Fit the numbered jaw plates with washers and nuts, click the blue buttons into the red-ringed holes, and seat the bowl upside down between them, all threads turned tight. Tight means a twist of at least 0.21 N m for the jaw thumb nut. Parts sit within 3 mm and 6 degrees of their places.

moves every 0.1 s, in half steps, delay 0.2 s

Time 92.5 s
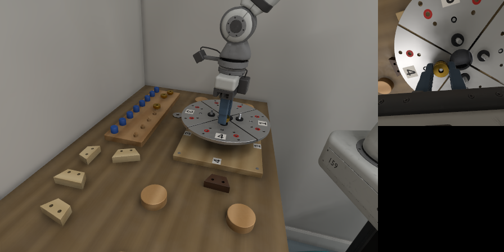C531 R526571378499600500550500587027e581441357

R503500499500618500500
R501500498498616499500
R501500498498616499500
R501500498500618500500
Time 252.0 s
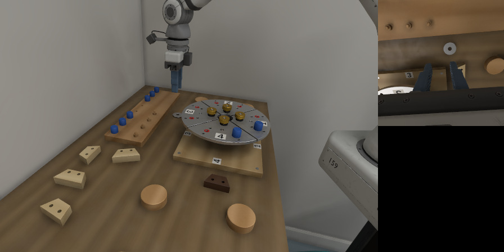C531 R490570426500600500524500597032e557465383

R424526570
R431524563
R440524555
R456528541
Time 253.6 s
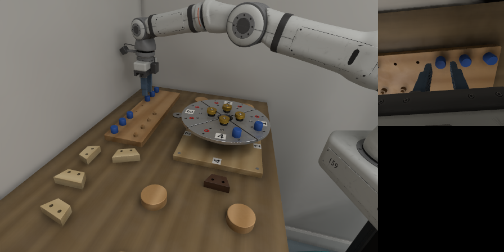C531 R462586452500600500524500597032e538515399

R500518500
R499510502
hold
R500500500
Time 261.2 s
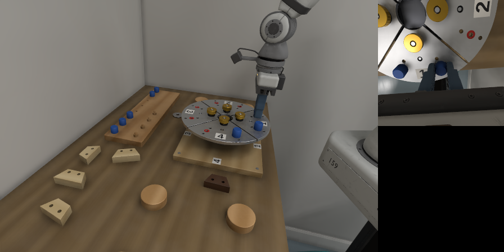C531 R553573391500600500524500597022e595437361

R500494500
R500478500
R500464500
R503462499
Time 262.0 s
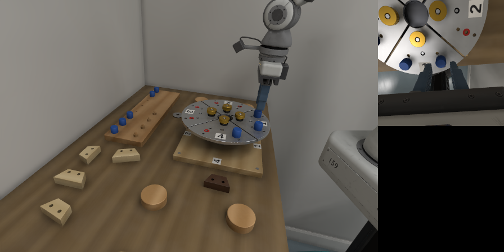C531 R553565391500600500524500597032e601435357

hold
R501500498
B500500501
hold
B502500497
B510500485
B519499465
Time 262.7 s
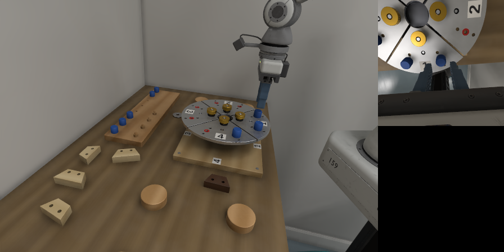C531 R553564391500600500524500597032e601434356

R496502502 B528499445
R499502502498502499500 B534499429
B536498417
R499500502 B535497412
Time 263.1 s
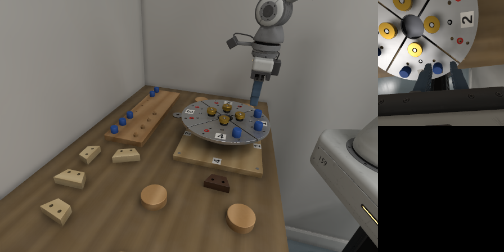C531 R548564396500600500529500596032e595434358

B532497415
B526495430
B516494453
hold
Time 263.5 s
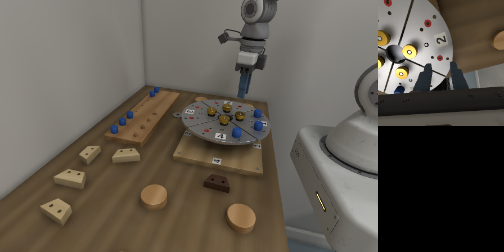C531 R544564409500600500547500588032e582435364

hold
R500500500
hold
hold
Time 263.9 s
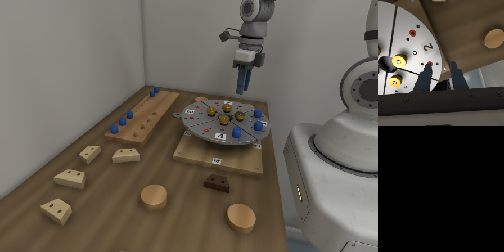C531 R545564414500600500554501584032e580435366

hold
hold
hold
R483500497500498500500 B500500500
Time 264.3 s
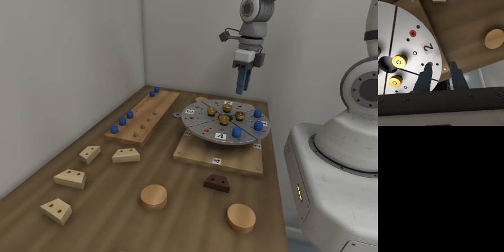C531 R545564414500600500554500584032e580435366

R463500491500496500500
R436502486500494500500
R417502482500492500500
R403502478500490500500
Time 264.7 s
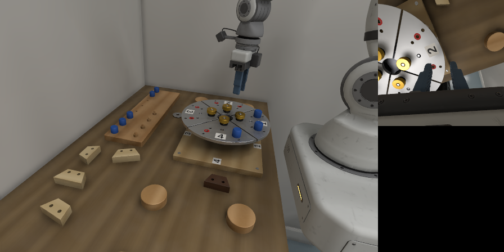C531 R541564413500600500553500585032e578435367

R395502475502490501500
R393504476500490500500
R393504476499490502500
R393508476499490502500
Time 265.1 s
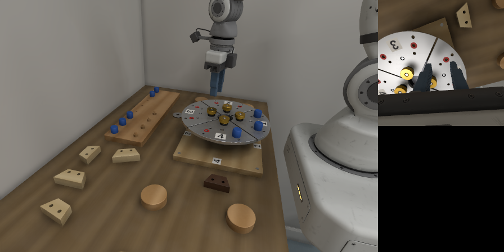C531 R520565408500600500547499588032e568437369

R393512476499490502500
R393516476499490502500
R394520477500490500500
R396524478502490501500
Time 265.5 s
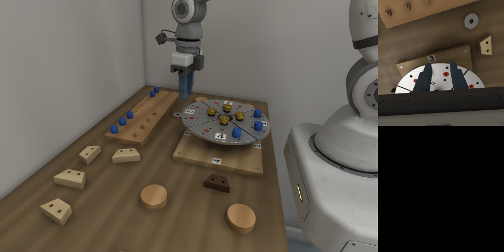C531 R494567402501600500539500592032e550445370

R397528476501490503500
R397528476499490502500
R397528476499490502500
R400530478499490502500
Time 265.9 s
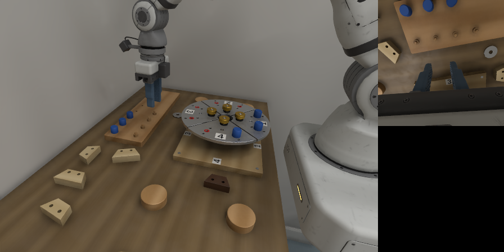C531 R474572397500600501533499595032e538452370

R411530480500492500500
R436532486500494500500
R460534492501496503500
R483526497
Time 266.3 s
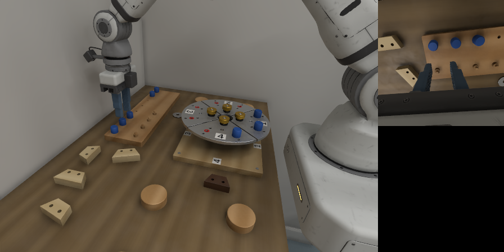C531 R453578392501600500526500597032e523464370

R497516501
hold
R502502501
hold
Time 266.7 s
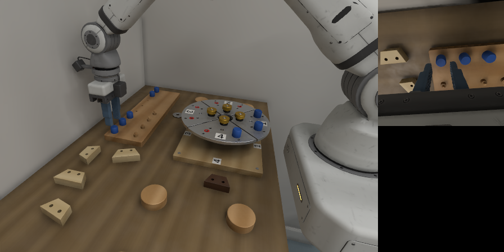C531 R447584391500600500524500597032e518469370

hold
R500514500
R498526499
R498530499
R498526499
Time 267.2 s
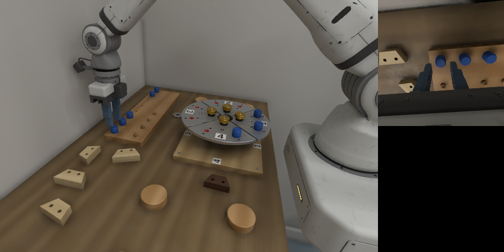C531 R447585391500600500524500597032e518470370

R501518498
R500510500
R500504500
R502502501
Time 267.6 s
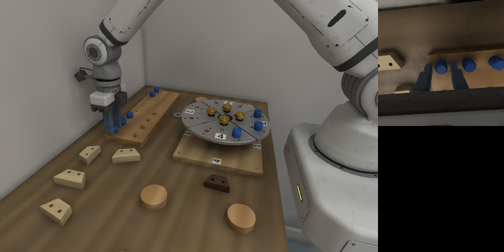C531 R447591391500600500524500597032e515473370

R502500501498500499468
R500500500
hold
hold
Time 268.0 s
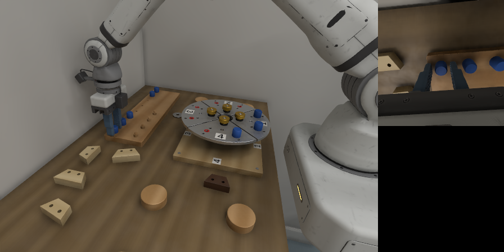C531 R447592391500600500524500597029e515474371

hold
hold
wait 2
R500482500
R503462499
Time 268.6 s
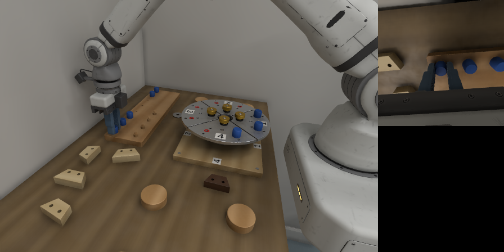C531 R447592391500600500524500597020e515474371

R512444496
R530438490
R558444479
R583454472
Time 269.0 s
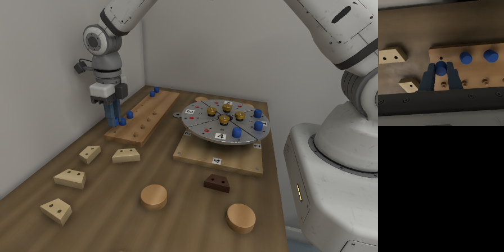C531 R449583390500600500524500597020e518469370

R595460467
R599462465
R598462464
R599462465
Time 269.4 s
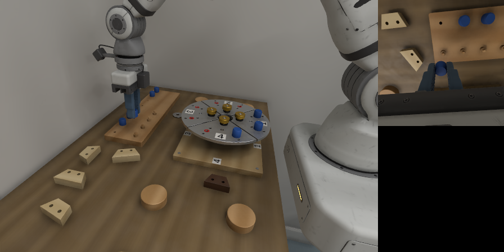C531 R467573384500600500524500597020e532455366

R599466465
R600472463
R603480463
R600488463
